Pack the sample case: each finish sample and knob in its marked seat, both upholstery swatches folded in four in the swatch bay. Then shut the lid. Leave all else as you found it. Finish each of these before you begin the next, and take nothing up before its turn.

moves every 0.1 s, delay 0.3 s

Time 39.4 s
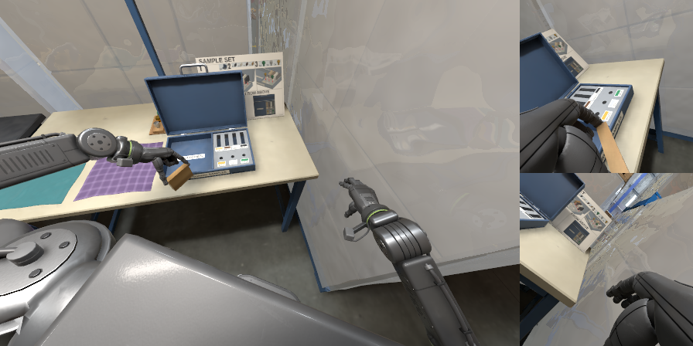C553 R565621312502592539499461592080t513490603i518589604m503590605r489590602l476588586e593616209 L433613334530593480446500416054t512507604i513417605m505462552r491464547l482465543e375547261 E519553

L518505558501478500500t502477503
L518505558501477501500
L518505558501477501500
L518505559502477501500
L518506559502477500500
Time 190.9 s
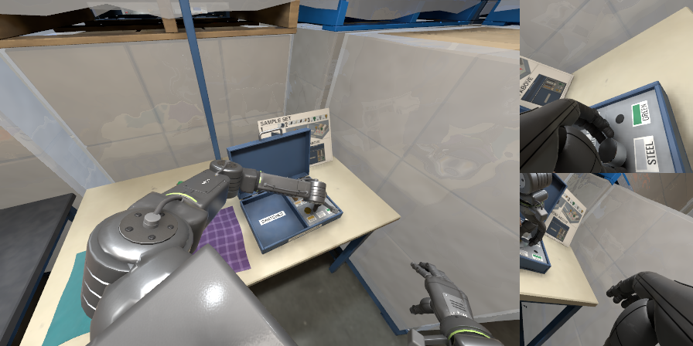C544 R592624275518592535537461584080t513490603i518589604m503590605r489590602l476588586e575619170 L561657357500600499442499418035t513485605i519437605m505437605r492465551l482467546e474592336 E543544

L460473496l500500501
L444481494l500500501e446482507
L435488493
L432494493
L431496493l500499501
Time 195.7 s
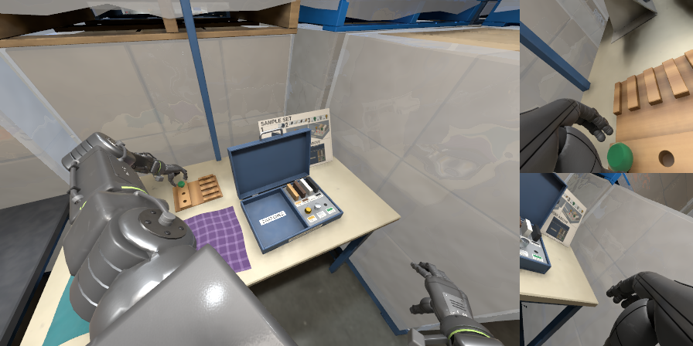C544 R593624275518592535537461584080t513490603i518589604m503590605r489590602l476588586e576619170 L403655393500600500442500419044t513489605i520432606m505432606r492467555l482467550e412565324 E543544

hold
L500500499
hold
hold
hold
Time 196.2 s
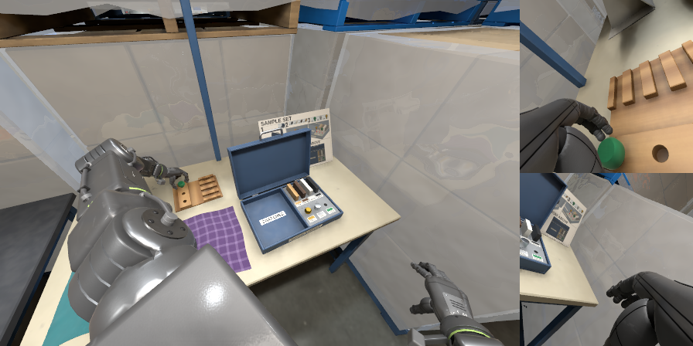C544 R593624275518592535537461584080t513490603i518589604m503590605r489590602l476588586e576619170 L403660393500600500442500419045t513490605i520432605m505432606r492467555l482467550e414569325 E543544

Lt500494500i500505500m500505500
hold
Lt500494500i500505500m500505500
Lt500495500i500505500m500505500
Lt500496500i500505500m500506500
Lt500496500i500505500m500506500
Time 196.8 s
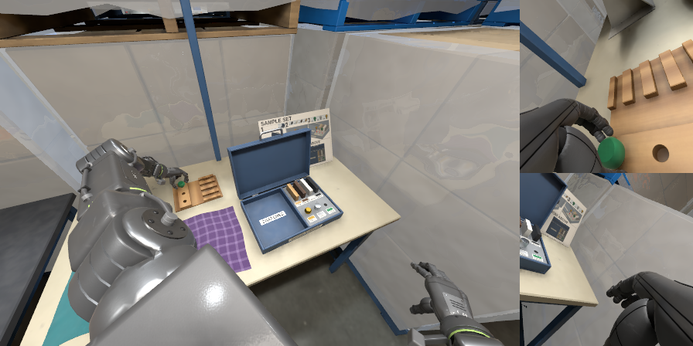C544 R593624275518592535537461584080t513490603i518589604m503590605r489590602l476588586e576619170 L403660393500600500442500419038t513486605i520435605m505435606r492467555l482467550e414569325 E543544

Lt500496500i500505500m500506500
Lt500501500i500505500m500500499
Lt500496499i500501500m500502499
Lt501490498i500502499m500504498r500499498l500500498
Lt501485497i500503499m500506498r500500497
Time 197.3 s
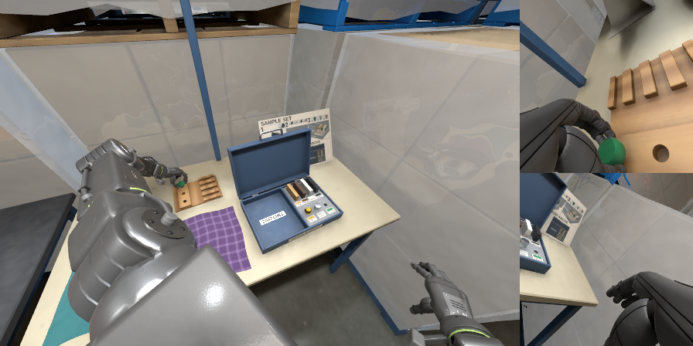C544 R593624275518592535537461584080t513490603i518589604m503590605r489590602l476588586e576619170 L403660393500600500442500419028t513482605i520442605m505442606r492467555l482467550e414569325 E543544

Li499505498l501500498
Li499506498m500508498r500500498l501500498
Lr500500498
Lr500500498l500500498
hold
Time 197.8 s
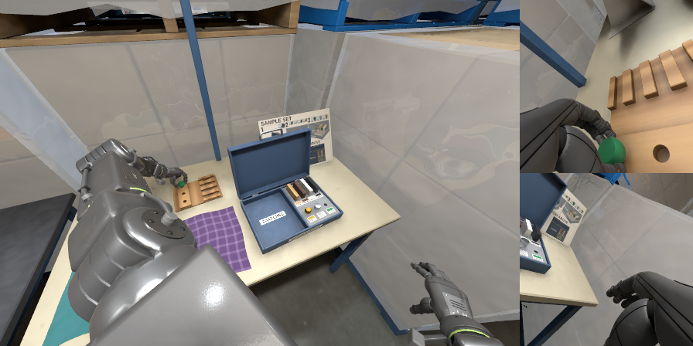C544 R593624275518592535537461584080t513490603i518589604m503590605r489590602l476588586e576619170 L403660393500600500442500419026t513480605i520442605m505442605r492466553l482467548e414569325 E543544

Lr500500498l500500498
hold
L500497498i499505499r500500498l500500498
L500486498
L502474497
L515468489r499499499l500499499
L531468479
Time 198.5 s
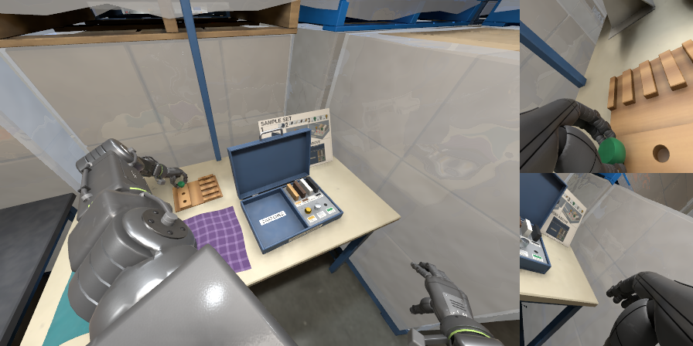C544 R593624275518592535537461584080t513490603i518589604m503590605r489590602l476588586e576619170 L403659393500600500442500419026t513481605i520443605m506442605r492467549l482467545e414569325 E543544

L547474470e475458472
L555480466501500500500
L559486464r500499499l500499499
L560490463500499499500
L560492462
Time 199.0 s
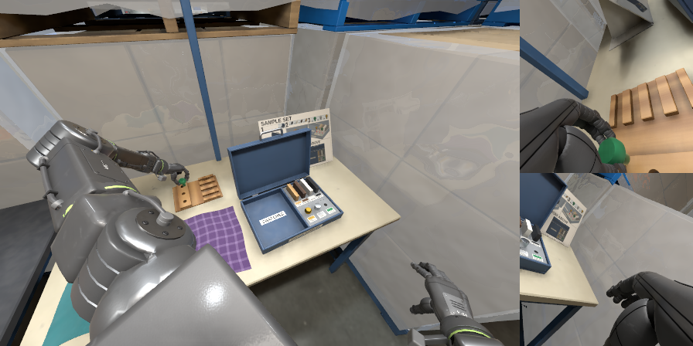C544 R593624275518592535537461584080t513490603i518589604m503590605r489590602l476588586e576619170 L412649387500600500442500418026t513481605i520442605m506442606r491466548l482466543e406553318 E543544

L560492462499499499500
L559492462
L559492462
L559492463500499500500
L560492464
